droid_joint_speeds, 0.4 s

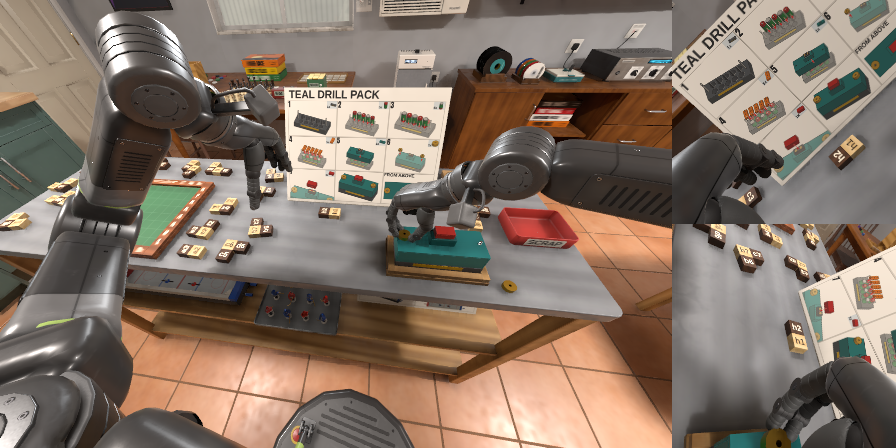R joints 114 33 -102 107 99 -47 6, 463 -3 58, 0 0 -100, 39 92 0, 16, tips 15 31 124, 24 62 126, 6 62 125, -11 43 55, -22 42 50. L joints 79 53 -30 127 71 -115 53, 420 255 167, -1 0 -100, -100 0 1, 96, tips 15 12 123, 21 -106 124, 4 -106 125, -13 -107 122, -28 -104 102. Torso joints 210. Base. Head 18 40. Camera 135 27 415, 64 24 -73, 31 -95 -4

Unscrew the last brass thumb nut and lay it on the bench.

[-0.43, -0.28, 0.47, -0.74, 0.84, -0.91, -2.16, 0.99, 0.000, 0.000, 0.000, 0.000, 0.000, 0.000, 0.000, 0.000, 0.000, 0.000, 0.000, 0.000, 0.000, 0.000, 0.000, -0.03, 0.01, 0.00, 0.01, -0.01, 0.02, 0.00, 0.00, 0.000, 0.000, 0.000, 0.000, 0.000, 0.000, 0.000, 0.000, 0.000, 0.000, 0.000, 0.000, 0.000, 0.000, 0.000, 0.007, 0.000, 0.000, 0.000, 0.00, 0.00]
